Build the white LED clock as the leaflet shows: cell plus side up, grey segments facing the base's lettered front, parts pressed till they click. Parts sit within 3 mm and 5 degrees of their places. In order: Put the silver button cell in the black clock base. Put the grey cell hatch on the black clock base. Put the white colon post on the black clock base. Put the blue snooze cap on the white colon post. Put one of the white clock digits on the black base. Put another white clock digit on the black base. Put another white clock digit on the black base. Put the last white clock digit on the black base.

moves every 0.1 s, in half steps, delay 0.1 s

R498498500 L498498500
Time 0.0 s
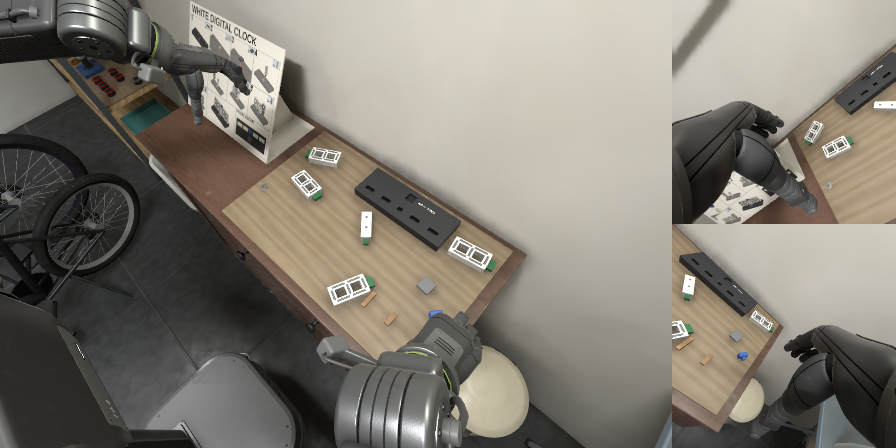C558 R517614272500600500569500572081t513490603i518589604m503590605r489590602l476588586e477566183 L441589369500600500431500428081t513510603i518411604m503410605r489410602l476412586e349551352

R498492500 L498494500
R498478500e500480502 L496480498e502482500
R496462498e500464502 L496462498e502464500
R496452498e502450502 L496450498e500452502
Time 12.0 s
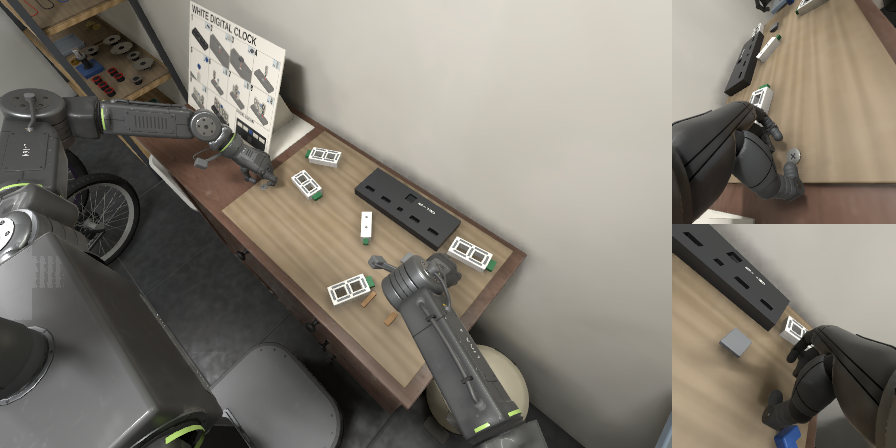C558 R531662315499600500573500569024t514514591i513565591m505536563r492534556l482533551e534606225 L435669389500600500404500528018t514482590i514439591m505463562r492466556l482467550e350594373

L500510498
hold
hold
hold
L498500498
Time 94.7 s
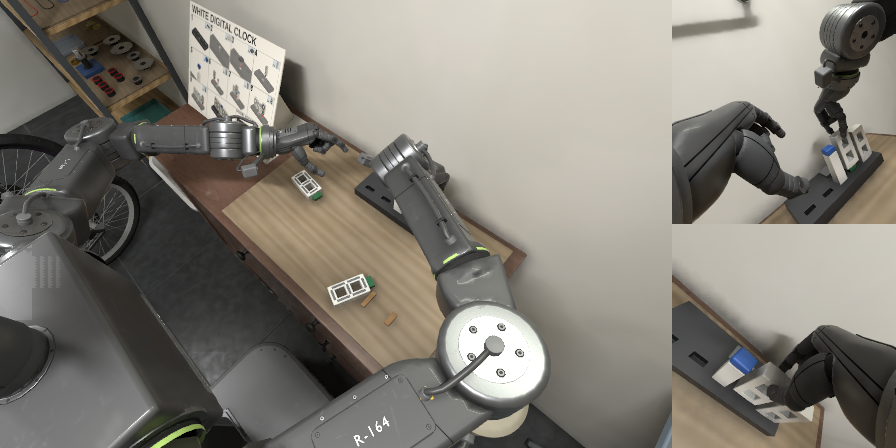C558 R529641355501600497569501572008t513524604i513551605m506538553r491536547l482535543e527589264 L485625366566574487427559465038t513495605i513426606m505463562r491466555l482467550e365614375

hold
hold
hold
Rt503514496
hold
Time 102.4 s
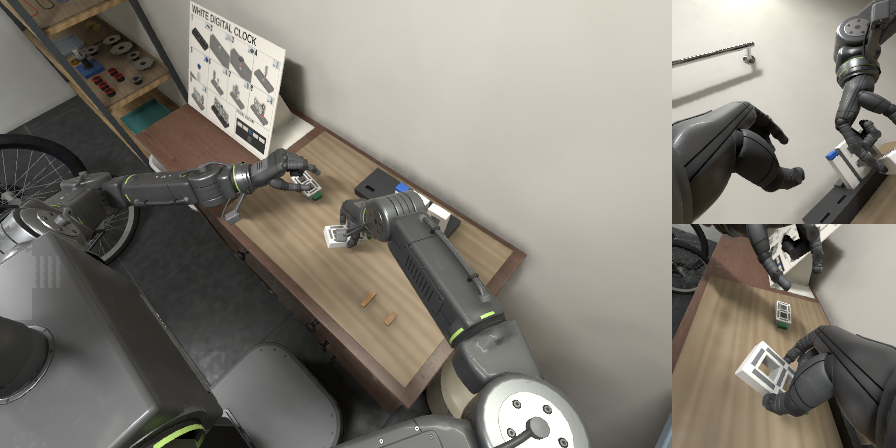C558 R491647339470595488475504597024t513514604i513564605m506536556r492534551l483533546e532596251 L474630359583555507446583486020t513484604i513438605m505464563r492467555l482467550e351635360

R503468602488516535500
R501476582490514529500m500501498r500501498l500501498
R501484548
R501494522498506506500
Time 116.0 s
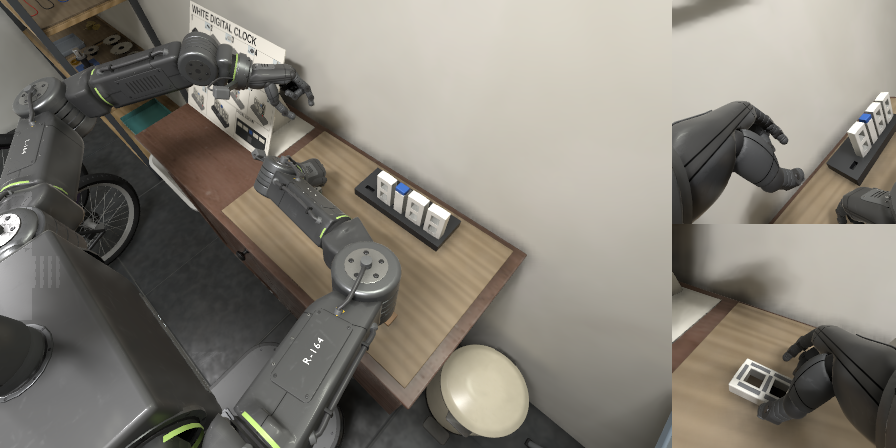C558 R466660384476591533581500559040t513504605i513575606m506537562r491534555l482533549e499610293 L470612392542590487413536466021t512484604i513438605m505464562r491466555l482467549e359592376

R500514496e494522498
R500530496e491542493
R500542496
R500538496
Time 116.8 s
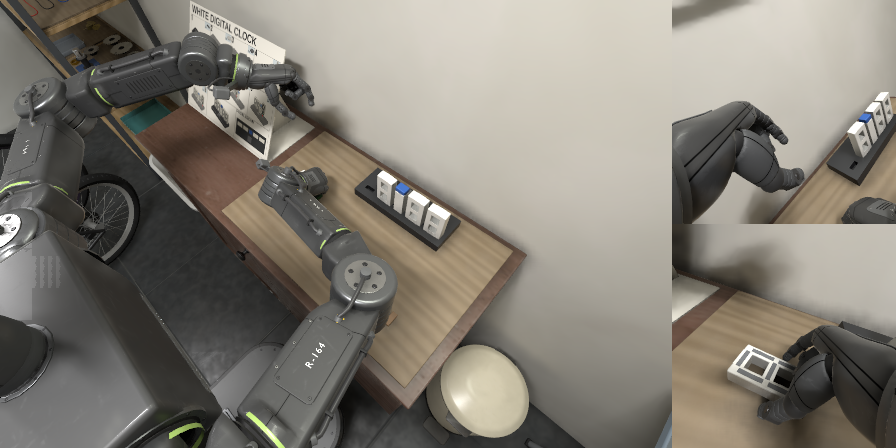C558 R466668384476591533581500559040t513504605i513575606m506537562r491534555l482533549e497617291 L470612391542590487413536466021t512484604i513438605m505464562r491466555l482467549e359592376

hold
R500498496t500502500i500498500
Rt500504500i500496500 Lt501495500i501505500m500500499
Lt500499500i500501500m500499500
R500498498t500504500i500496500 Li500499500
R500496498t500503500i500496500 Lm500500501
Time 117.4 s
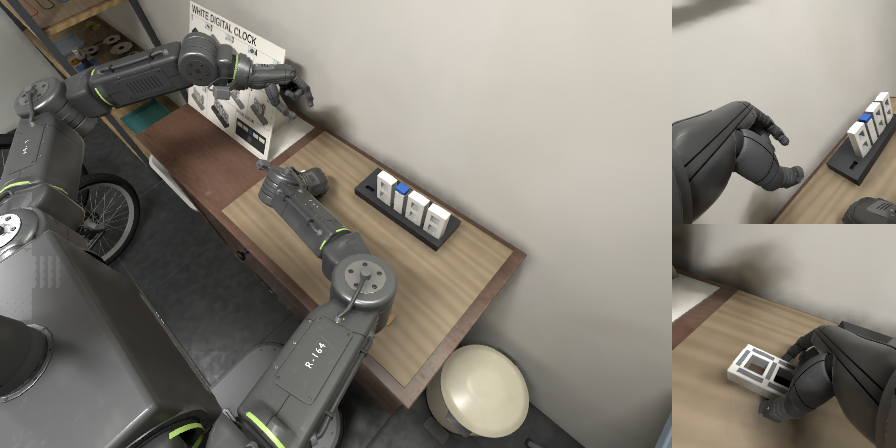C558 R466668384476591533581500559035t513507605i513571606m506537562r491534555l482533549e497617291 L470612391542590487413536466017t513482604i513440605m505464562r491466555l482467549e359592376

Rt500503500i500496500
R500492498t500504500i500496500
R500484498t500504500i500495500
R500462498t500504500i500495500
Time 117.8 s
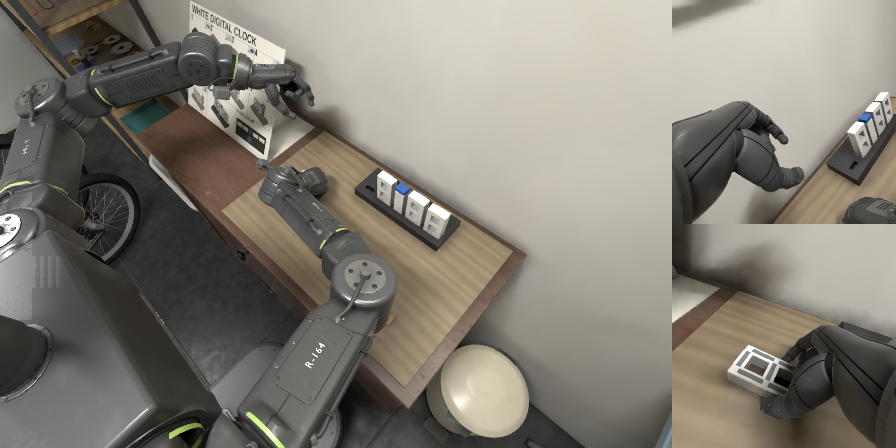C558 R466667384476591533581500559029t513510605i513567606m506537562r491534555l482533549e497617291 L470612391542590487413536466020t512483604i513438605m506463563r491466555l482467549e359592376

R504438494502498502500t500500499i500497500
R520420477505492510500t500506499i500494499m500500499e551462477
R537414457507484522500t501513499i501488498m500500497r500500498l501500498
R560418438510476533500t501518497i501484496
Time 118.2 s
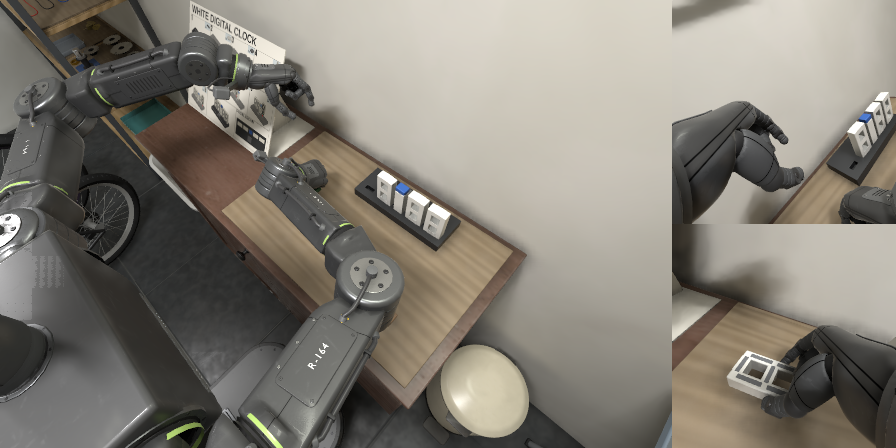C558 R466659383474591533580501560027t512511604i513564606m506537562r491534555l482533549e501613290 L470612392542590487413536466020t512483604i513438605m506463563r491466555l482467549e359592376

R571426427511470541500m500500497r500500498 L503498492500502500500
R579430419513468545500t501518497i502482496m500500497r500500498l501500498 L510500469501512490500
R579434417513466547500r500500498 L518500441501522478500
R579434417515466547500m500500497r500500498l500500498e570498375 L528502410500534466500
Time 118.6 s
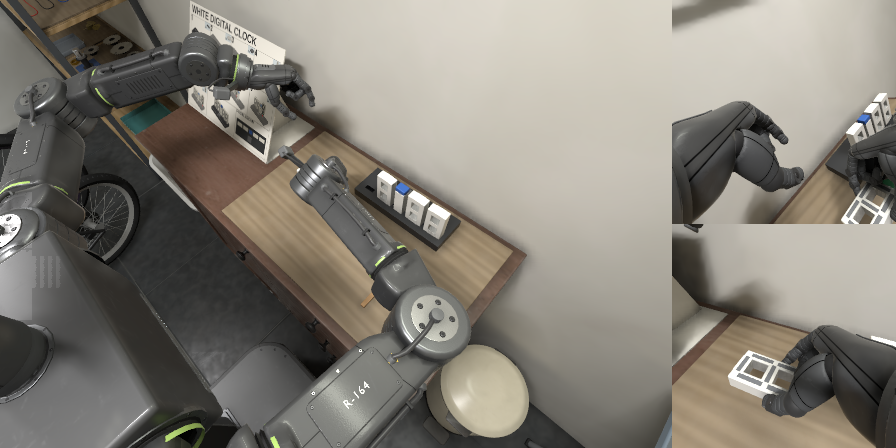C558 R477646373450581532568513572024t513513604i512563605m506537558r491534553l482533547e518611274 L471612390543589486413537467020t512483604i513438605m506463563r491466555l482467549e359592376

R577434419515466549500 L535504389499542458500
R577436421515468547500m500500498r500500498l500500498 L540506381499546454500
R573438425515470545500m500500498r500500498 L540506383499544454500
R564448436513474539500 L535504397497538458500
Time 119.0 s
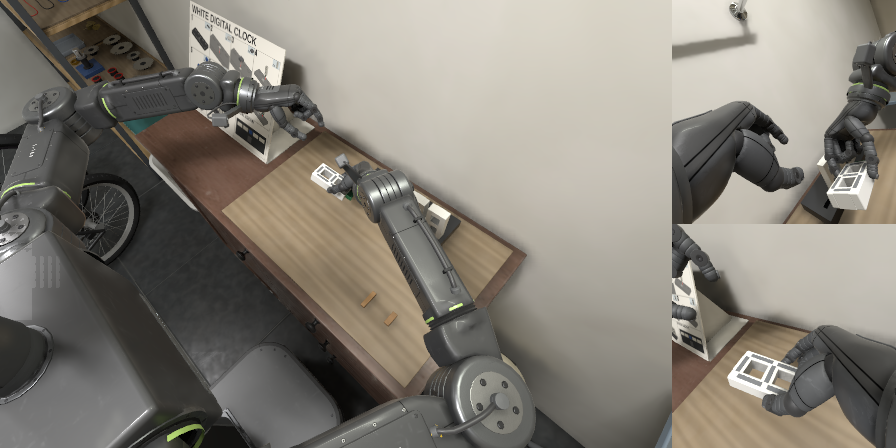C558 R489634359425561526548523585024t512513604i512563605m506537556r492534551l482533545e529611254 L477612373557578475418556487020t512483604i513438605m506464563r491466555l482467550e359598376

R553456448510478533500m500500498r500501498l500501499 L528504416498532464500
R532472466507484522500 L518502445498520476500
hold
hold
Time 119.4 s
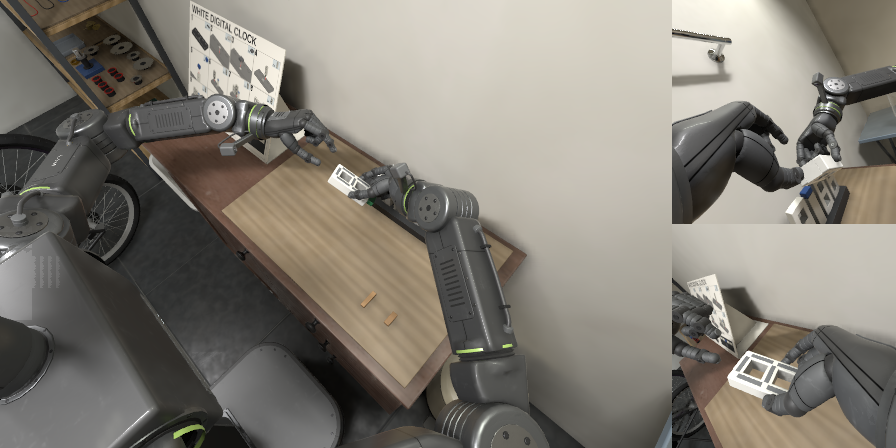C558 R498626349412543519532525591025t512513604i512563605m506537553r492534548l482534544e530615245 L483613358566565463431572502020t512483604i513438605m506464563r491466555l482467550e365611376

hold
hold
L500508494497500492500
L501518490495498486500
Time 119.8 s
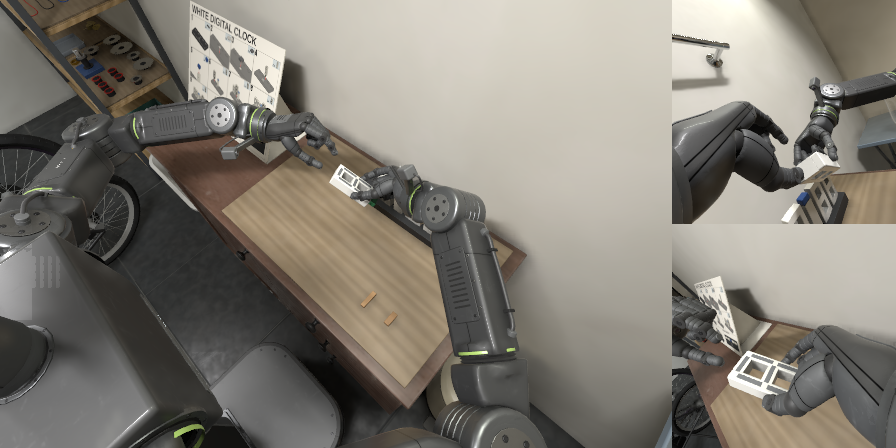C558 R499625349411542518530525592025t512513604i512563605m506537553r492534548l482534544e530615245 L483613357567563462432573502020t512483604i513438605m506464563r491466555l482467550e365612376

L503530486493496478500
L507534485490494477500
L515534483493494480500
L523530482
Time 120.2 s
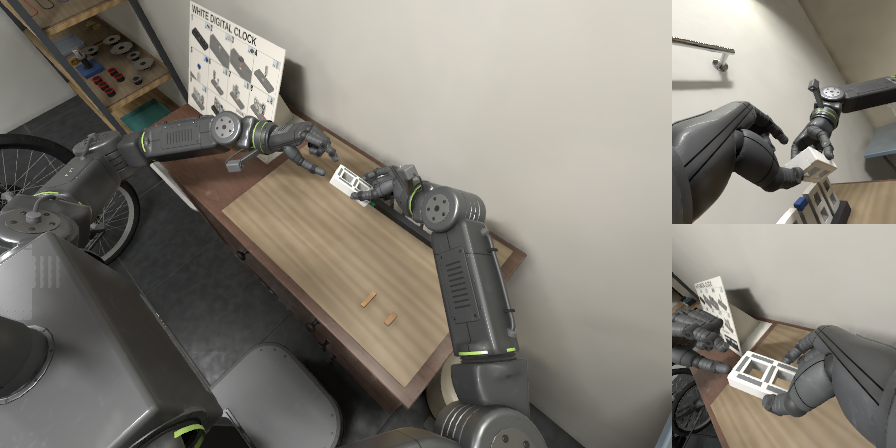C558 R499625349411542517530525592025t512513604i512563605m506537553r492534548l482534544e530615245 L484616355574555460440580498020t512483604i513438605m506464563r491466555l482467550e365623372

L519518485
hold
hold
hold
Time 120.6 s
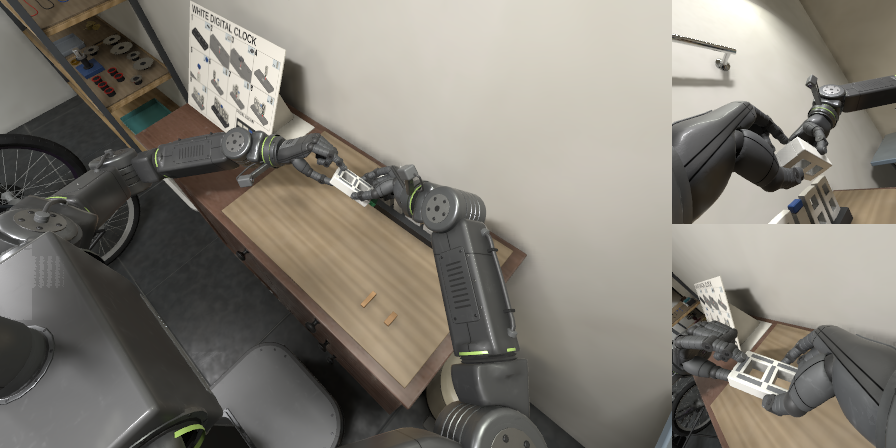C558 R499625349411542517530525592025t512513604i512563605m506537553r492534548l482534544e530615245 L487620353577550461444583496020t512483604i513438605m506464563r491466555l482467550e368629370

hold
hold
L500498500
hold
L498498500
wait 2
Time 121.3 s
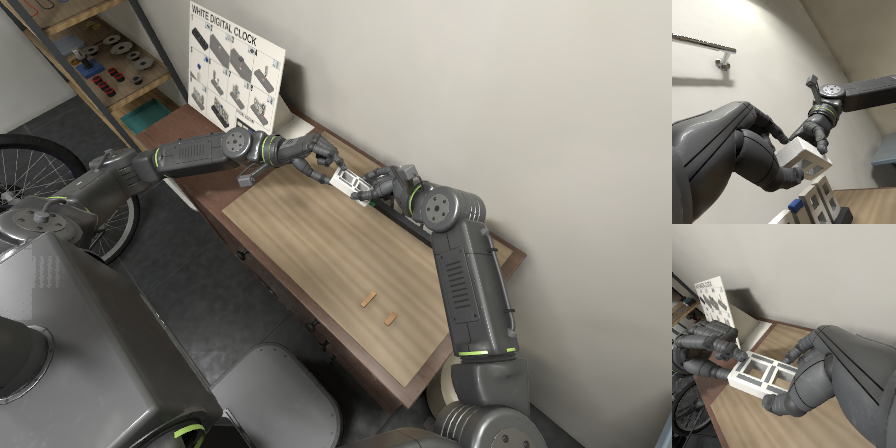C558 R499625349411542517530525592025t512513604i512563605m506537553r492534548l482534544e530615245 L487620353577550461444583496020t512483604i513438605m506464563r491466555l482467550e368629370

hold
R500498498 L500500498t501498500i500502500
R500500500 L500500500t501495500i500504500
R502500500t500517497i502483497m500501500r500501499l500501499 L502500500i500504500
L502500502t500496500i500504500
R502500500 Lt500497500i500505500
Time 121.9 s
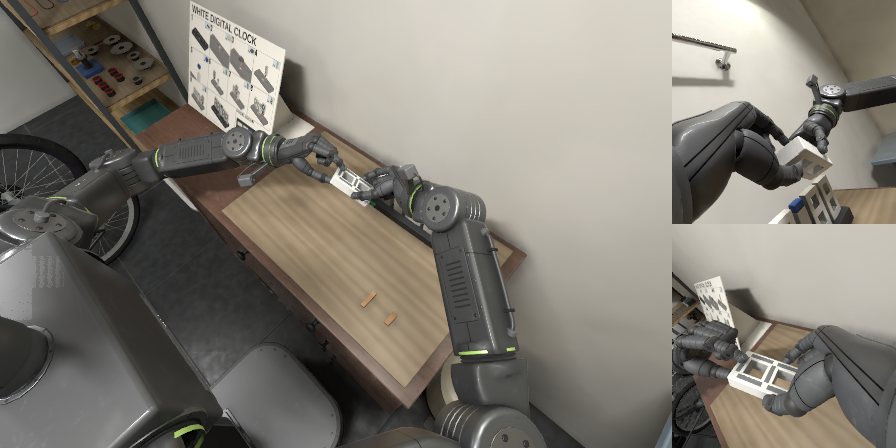C558 R499625349411542517530525592025t512513604i512563605m506537553r492535548l482535543e530616245 L488620354577550461444583496015t513480604i513441605m506464563r491466555l482467550e368630370

R500500502 L500500500
Lt500497500i500505500
Lt499497500i500505500
Li500505500
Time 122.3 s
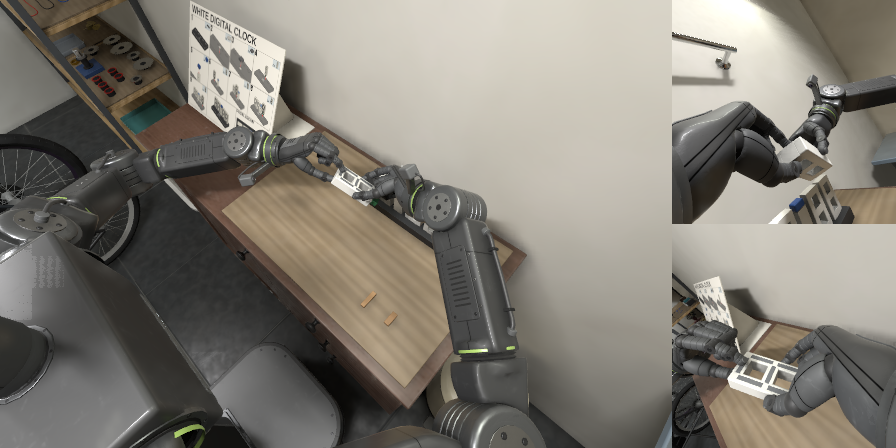C558 R500626349411542517530525592025t511513604i512563606m506538553r492535547l482535543e530616246 L488621354577550461444583496010t513477604i513445605m506464563r491466555l482467550e369630370

Lt500497500i500504499m500500499
Lt501491498i501508497m500500498r500500499l501500499
Rt502512498i502488497r500501500 Lt502485496i503513495m500500497r500500498l501500498
R500498498t501504500i501496500r500501500 Li502513495
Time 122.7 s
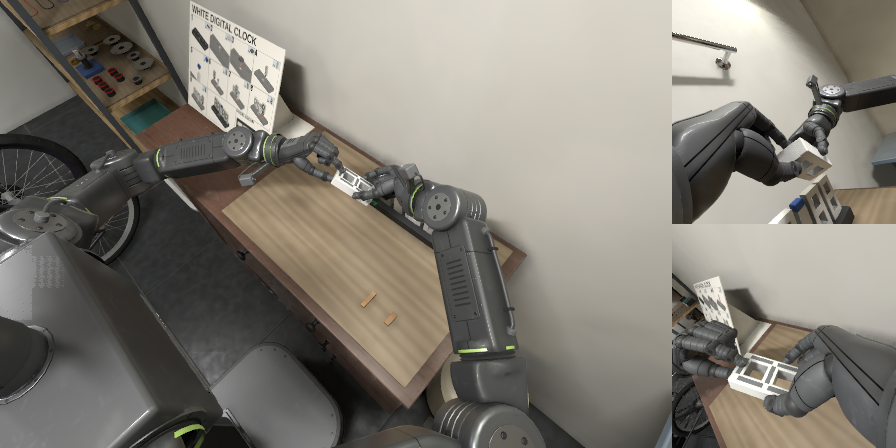C558 R499626349411542517530525592025t511513604i512563606m506538553r492535547l482535543e530616246 L488621354577550461444583496008t513476605i513448605m506463562r491466555l482467549e369630370

Rt500499500i500501500r500499500 Lt501484495i502514495m500500497r500500498l501500498
R502496496t500499500i499501500r500499500 Lm500500497r500500498l500500498
R504496496t500498500i500502500 Lr500500498
R508494495t500498500i500502500 Lt502485495m500500497r500500498l500500498
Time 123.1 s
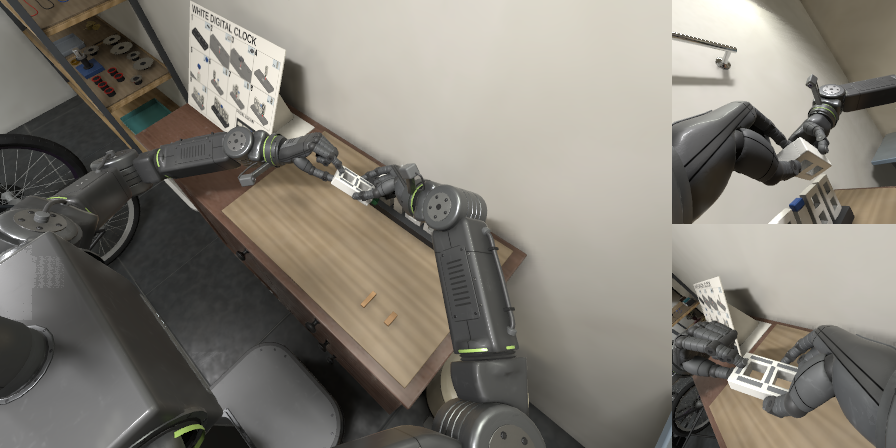C558 R500626349411542517530525592028t511512604i513565606m506538553r492535547l482535543e530616246 L488621354577550461444583496007t513475604i513448605m506463558r491466552l482467547e369630370

R516490493t500495500i500506500m500500501r500500501l500499501
R535482488t501491500i500510500m500499504r500498502 Lm500500497r500500498l500499498
R551476481t501493500m500498506r500499505l501498504
R543480481t501496500i500504500m500499506l500499503 Le506514494
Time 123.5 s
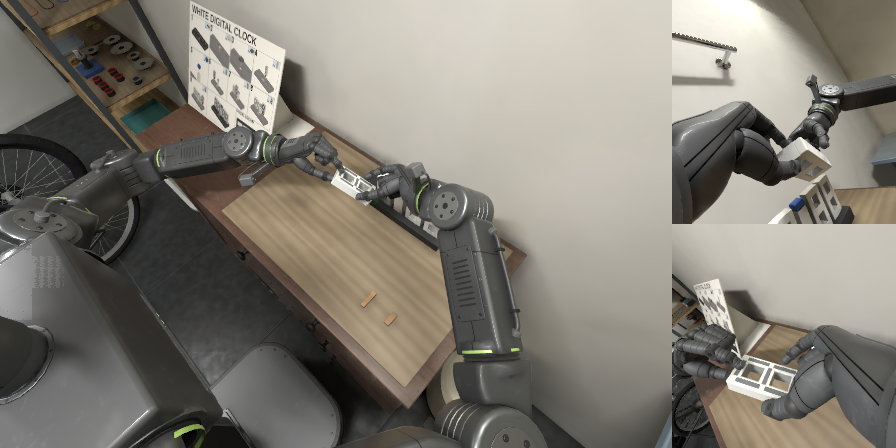C558 R502624349411542517530525592035t511507605i512572606m506538554r492534548l481535543e530615245 L488621354577550461444583496007t513475604i513448605m506463555r492466550l482466545e369630370

R523488488t501499500m500500505r500500503l501499505 Lm500499498r500499498l500499499e509530483
Rr500500502 Le514546475
Rr500500502l501500503 Le520558467
R499500492m499500501 L500500500500498502500e522558464
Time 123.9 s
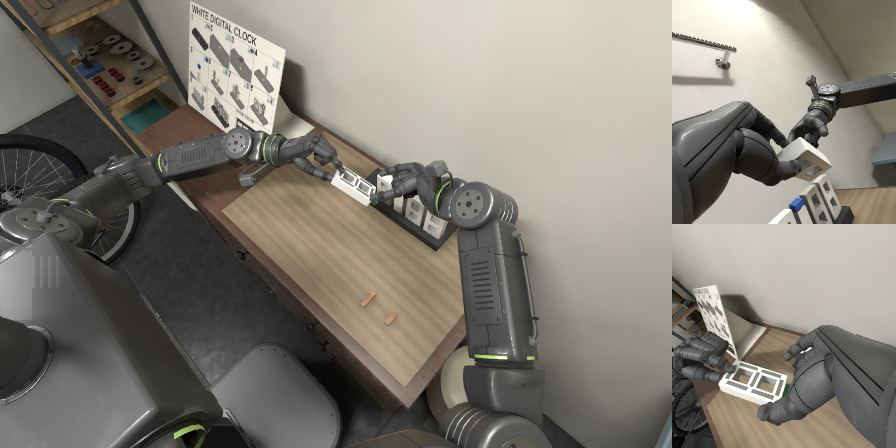C558 R508622347411542518530525592041t512503604i512576606m506537561r492534553l482533548e531614244 L488621354577551461444583496007t513475604i513448605m506462553r492466548l482465543e370634368

R511500455r500500502l500500501 L504504504499490512500e511518489
R520500414 L507508508500480524500e497468520
R524502384 L511510511498472536500r500499499l500500499e498448534
R522504374 L511510515499466544500e516468523
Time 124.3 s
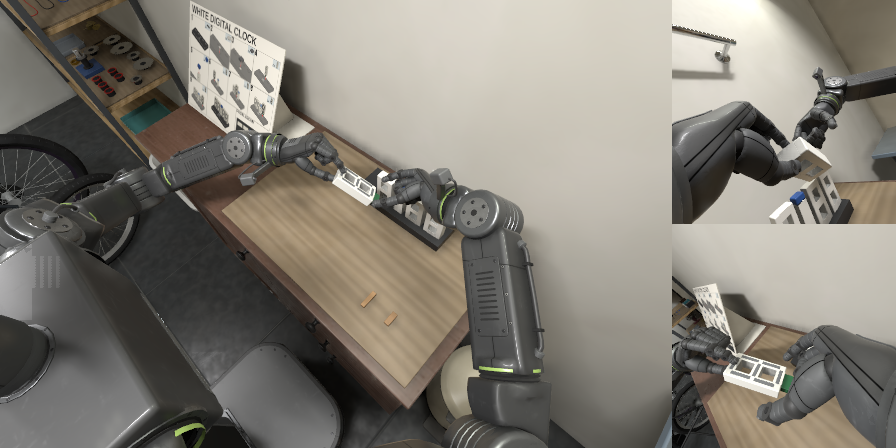C558 R510622341411542518530525592041t512503605i512576606m505537562r492534555l482533550e532614238 L489622355575555464439579493007t513475604i513448605m506462553r492465548l482465543e371638365

R518506373 L516512523497460550500e541496509
R516508377 L518514529497454552500e560506504
R515508389 L520516531498452554500
R512506407 L520516529500454554500
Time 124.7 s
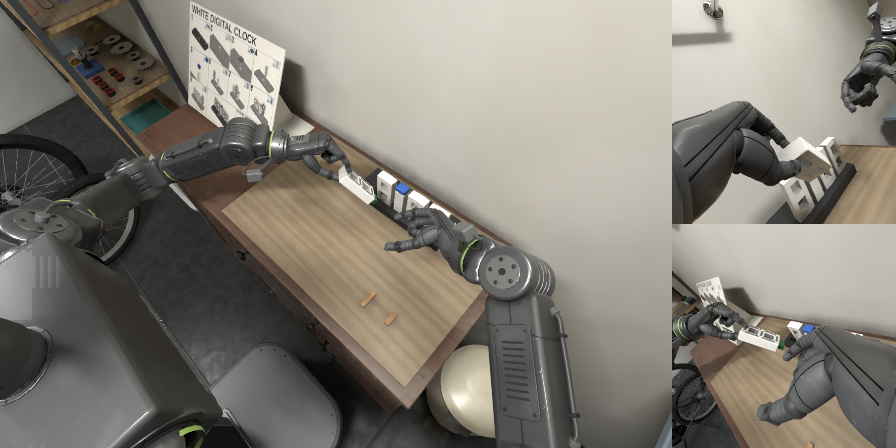C558 R513623320411542518531525592041t512503605i512576606m505537562r492534555l482533550e531613217 L491625359563574478422559477007t513475604i513448605m506462553r492465547l481465542e376635368

R506502439 L520516527500454556500
L518518525500456556500e590448520
L520518525498456556500e588426526
L520518525498458556500e580386535
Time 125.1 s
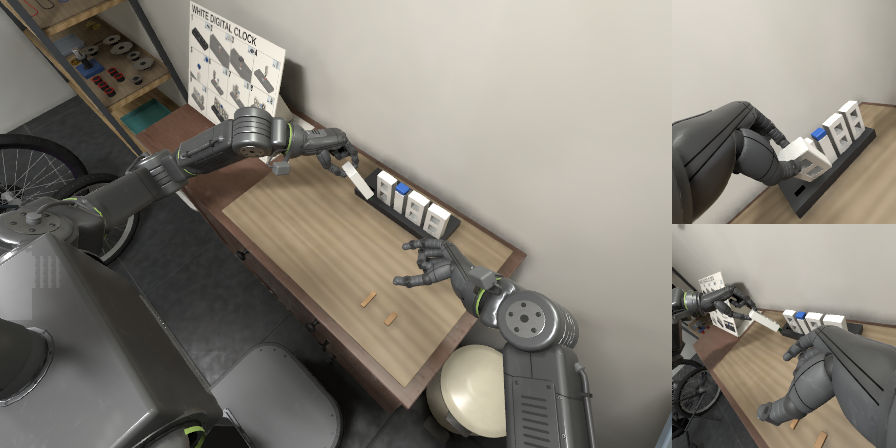C558 R515624307411542518530525592041t512503605i512576606m505537562r492534555l482533550e529611206 L494629364540591490417532455007t513475604i513448605m506462553r492465547l481465542e390631370

L522520525498458554500e573346537
L520522527499460552500e570330525
R498498498 L516532533501468538500e555362510
Re502494502 L514538531502480524500e540422497
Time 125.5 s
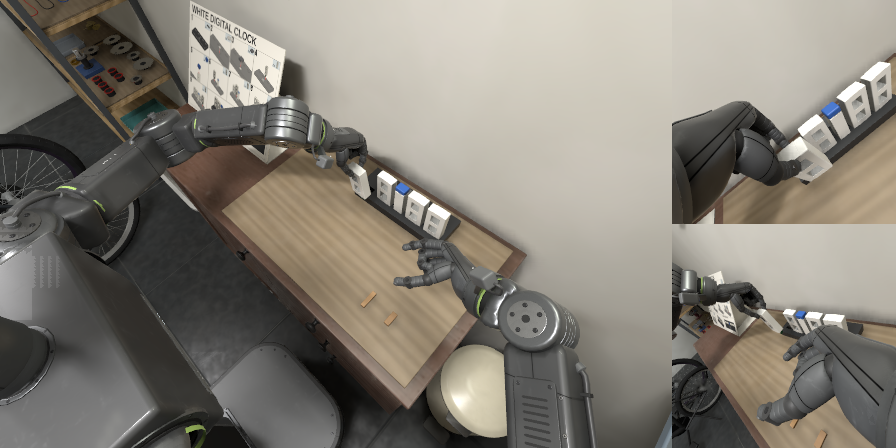C558 R515624307411542518530525592041t512503605i512576606m505537562r492534555l482533550e529611206 L497634368511599495425504435007t513475604i513448605m506462553r492465547l481465542e403608376

L509532521e524470494
L505518510e510490497
Le506500498
hold
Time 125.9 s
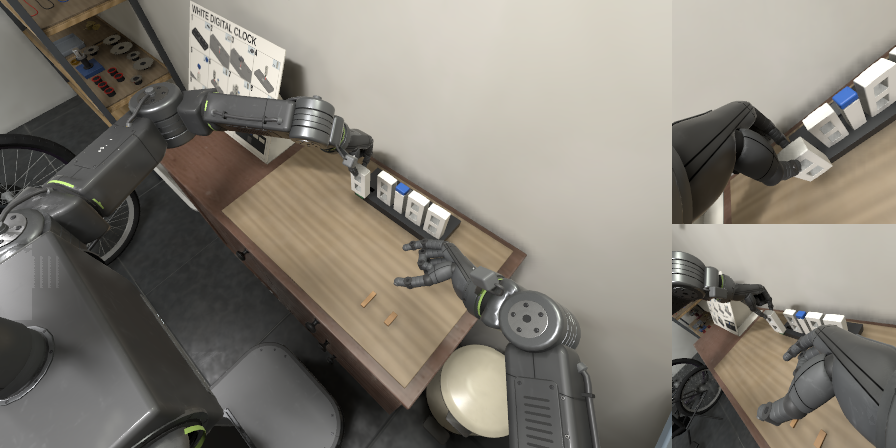C558 R515624307411542517530525592041t512503605i512576606m505537562r492534555l482533550e529610206 L499639373500600496431497428007t513475604i513448605m506462553r492465547l481465542e408598376

hold
hold
hold
hold
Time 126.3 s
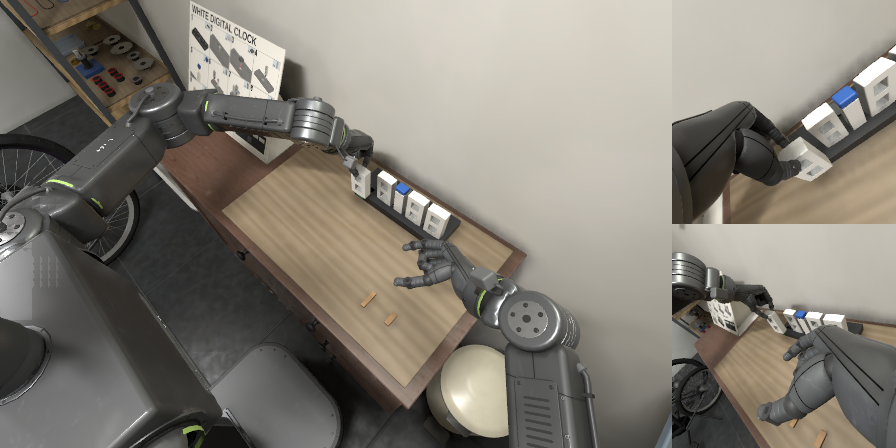C558 R515624307411542518530525592041t512503605i512576606m505537562r492534555l482533550e529610205 L499639372500600496431497428007t513475604i513448605m506462553r492465547l481465542e408598376

hold
R496498500
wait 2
L509502513500502498500e504490500
L520504527502506498500e512480497
L528504534
R498498500 L528502530
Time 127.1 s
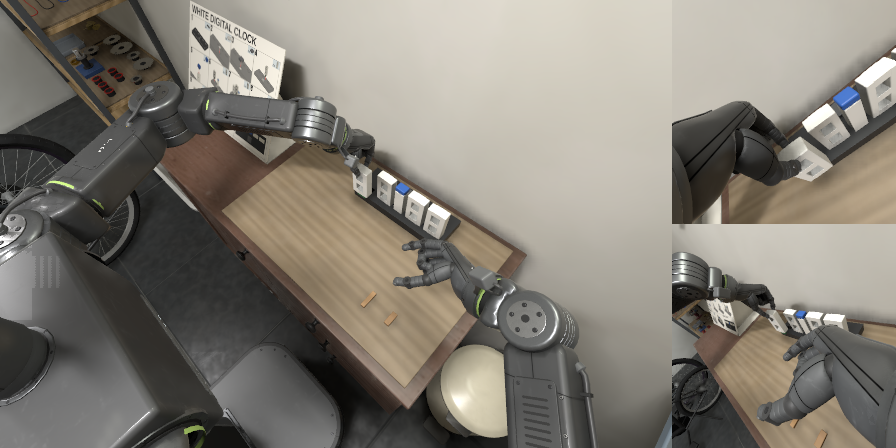C558 R515624307411542518530525592041t512503605i512576606m505537562r492534555l482533550e529611206 L501640374501600496430498429007t513475604i513448605m506462553r492465547l481465542e409597376

L517502521
L507502510
hold
L498502500
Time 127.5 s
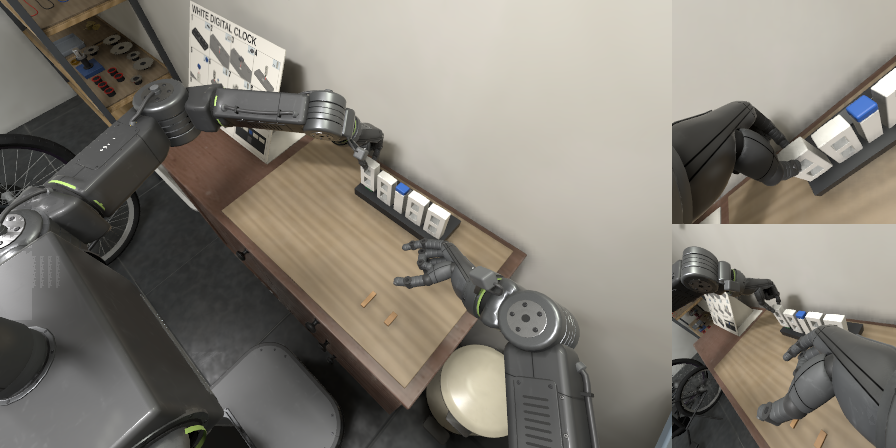C558 R515624308411542518530525592041t512503605i512576606m505537562r492534555l482533550e529610206 L505641378501600496429498430007t513475604i513448605m506462553r492465547l481465542e412596375

L498504500
L498508500
hold
hold
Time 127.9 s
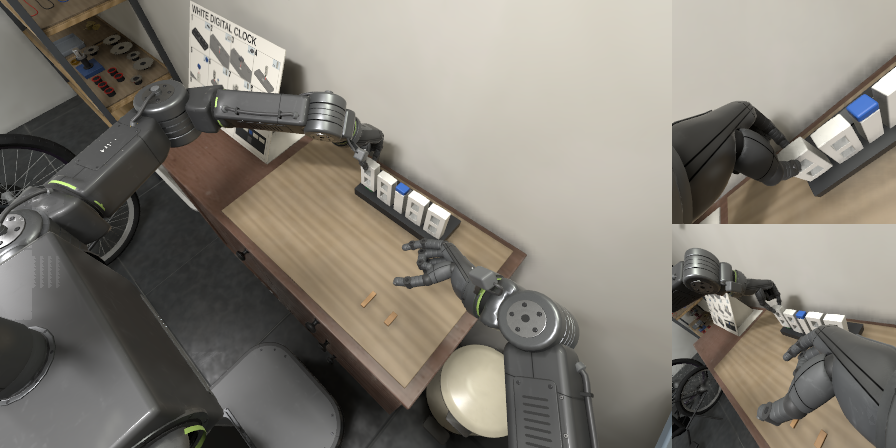C558 R515624307411542518530525592041t512503605i512576606m505537562r492534555l482533550e529610206 L505642379501600497429498430007t513475604i513448605m506462553r492465547l481465542e412597375

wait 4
L496498500
hold
hold
hold
L496500500t501482494i503517494r500499500
L496508500t502475490i505523490
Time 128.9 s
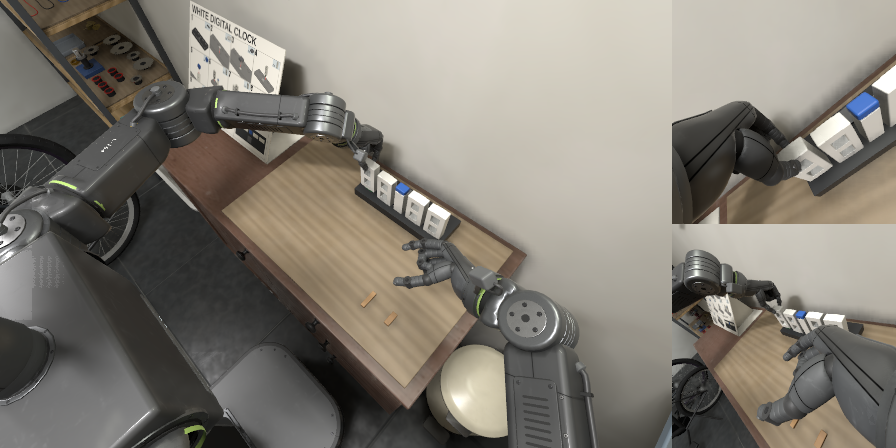C558 R515624308411542518530525592041t512503605i512576606m505537562r492534555l482533550e529610206 L505642379501600497429498430007t513475604i513448605m506462553r492464547l481465542e412597375

L498518498t502474489i505525489
L498524498
L498526498
L496524500
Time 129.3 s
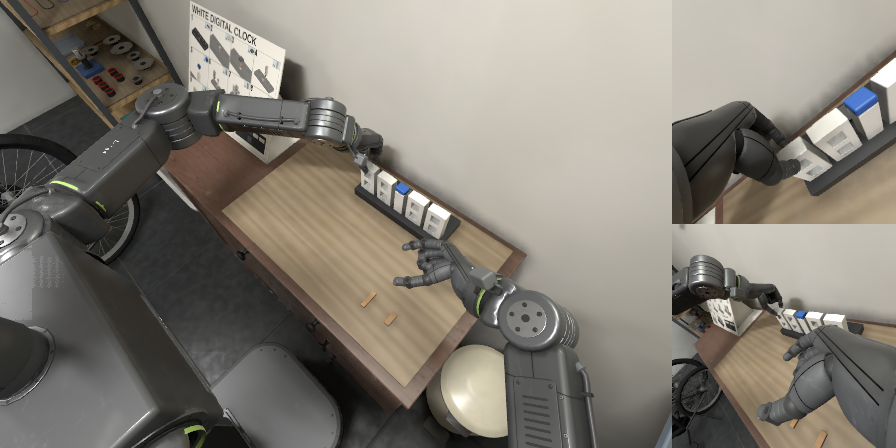C558 R515624307411542518530525592041t512503605i512576606m505537562r492534555l482533550e529610206 L505645379501600497429499430006t513474604i513448605m506462553r492464547l481465542e412598375

L496524500
hold
Lt503476490i505526488
hold
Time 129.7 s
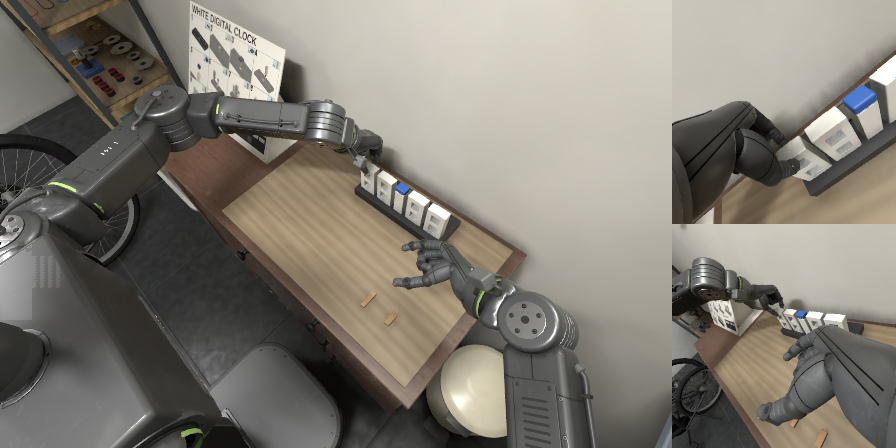C558 R515624307411542518530525592041t512503605i512576606m505537562r492534555l482533550e529610206 L505645378502600497429499430006t513474604i513448605m506462553r492464547l481465542e412599375

L498522500
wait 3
L496516500t502481493i504520492
L496514500t501493498i501507498
L498508500t500501500i498500500
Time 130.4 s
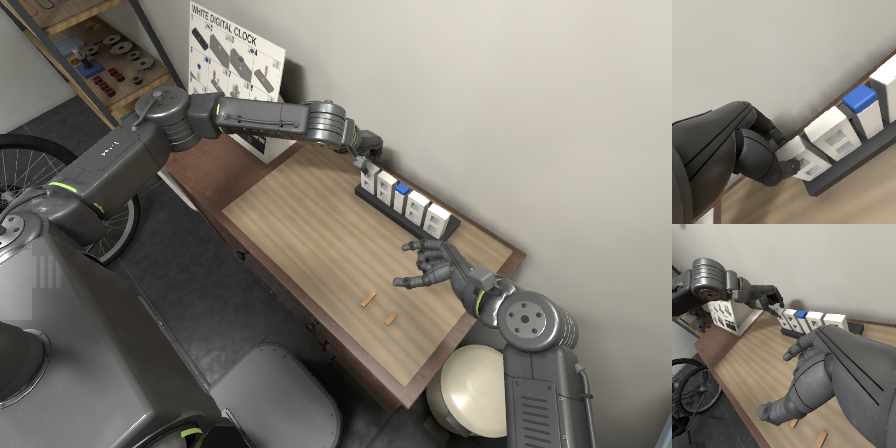C558 R515624307411542518530525592041t512503605i512576606m505537562r492534555l482533550e529610206 L505646379502600497429499430006t513474604i515448605m506462553r492464547l481465542e412599374

L500502498t499501500i496499500
L498490498t499501500i499498500
L496478498t500501500i499497500
L494456498t500505500i499494500m500500502r500501501l500500501
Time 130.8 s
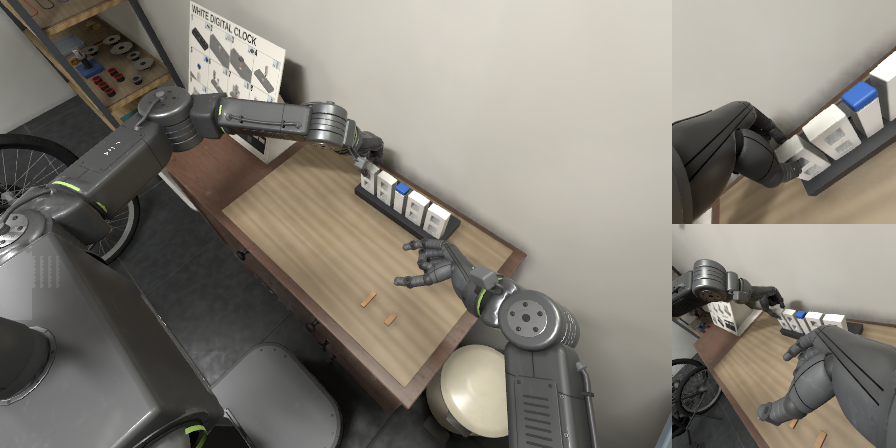C558 R515624308411542518530525592041t512503605i512576606m505537562r492534555l482533550e529610206 L505647379501600496429498430010t513477604i514446606m506462553r492464547l481465542e412600374

L486438497t500511500i499489500m500501505l501502502e490458507
L459432485t500514501i500486500m500502506r500502505l500501503e469434512
L428440471i500489500m500501506r500501504l501501505e439418518
L401450461t500506500m499500505l501501504e423416517
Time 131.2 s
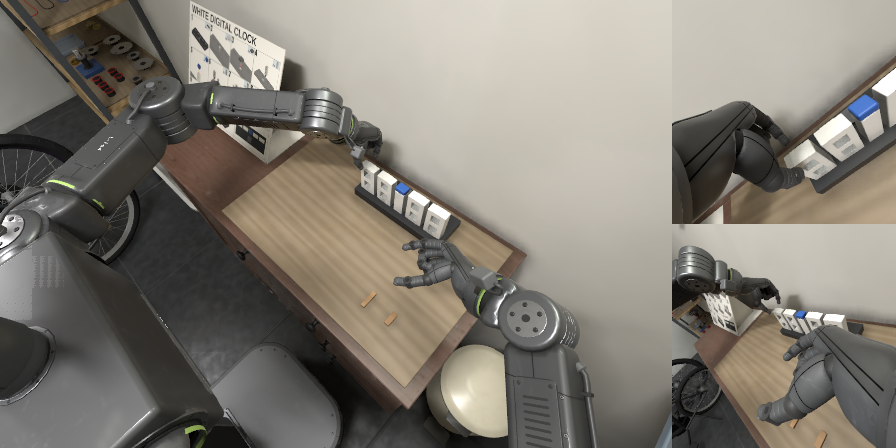C558 R515624308411542518530525592041t512503605i512576606m505537562r492534555l482533550e529610206 L503638378501600497429499430024t513486604i513435606m506464557r492465549l482466544e410593376

L389460457r500500504l500500503e411424514
L385466456r500501504e410428506
L385468454m500500501r500501503l500500501e408442502
L385470454e408448496
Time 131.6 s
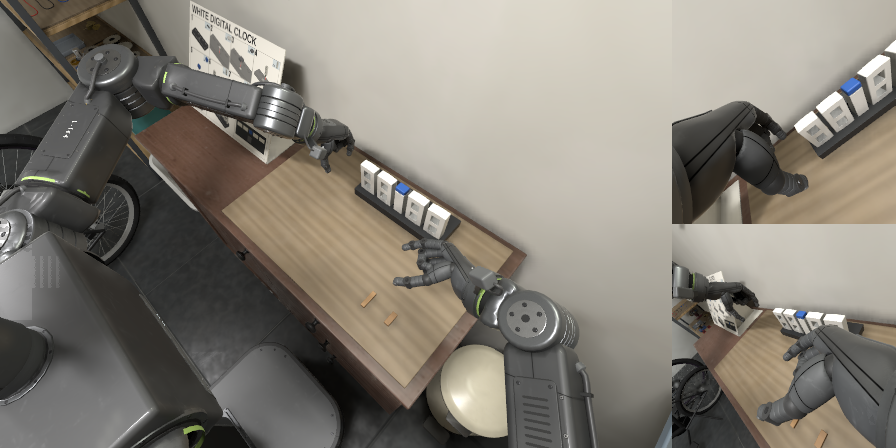C558 R515624307411542518530525592041t512503605i512576606m505537562r492534555l482533550e529610206 L486630371502600497429500430033t513492604i513429606m505464562r492466554l482467548e395580378

L391470455l501501501e411456492
L403474460e423464489
L422478467e439466486
L451486479
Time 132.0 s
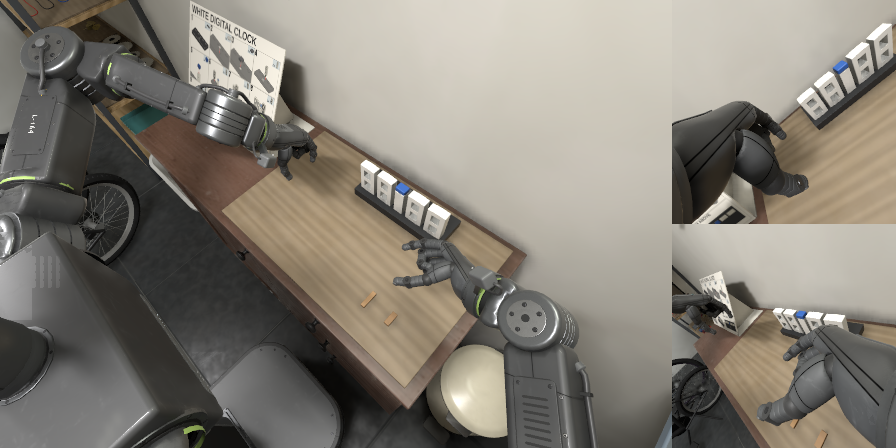C558 R515624308411542518530525592041t512503605i512576606m505537562r492534555l482533550e529610206 L467625363502600497429500430033t513492604i513429606m505464562r492467555l482467550e379572377

hold
hold
hold
hold
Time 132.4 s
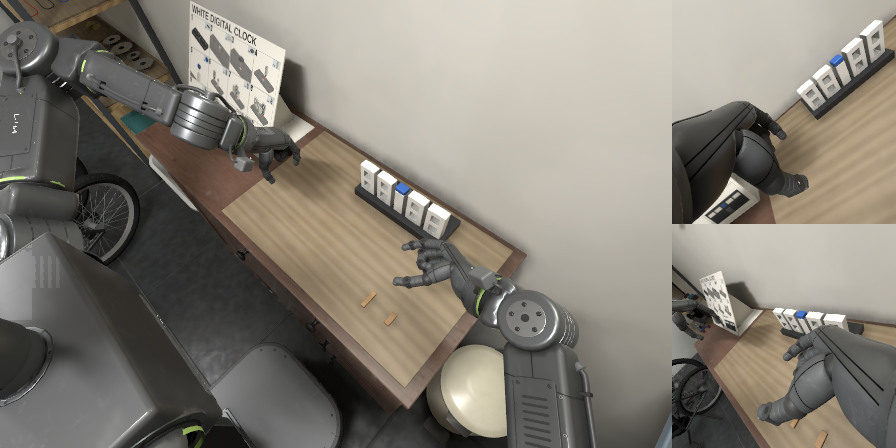C558 R515624308411542517530525592041t512503605i512576606m505537562r492534555l482533550e529610206 L461624361502600497429499430033t513492604i513429606m505464562r492467555l482467550e374569376

hold
hold
hold
hold
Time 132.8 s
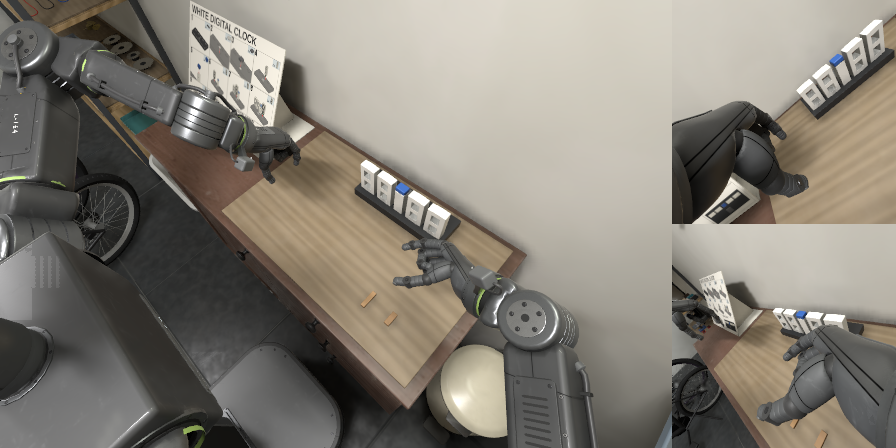C558 R515624308411542518530525592041t512503605i512576606m505537562r492534555l482533550e529610206 L461623361501600497429498430033t513492604i513429606m505464562r492467555l482467550e374569376

hold
hold
hold
hold
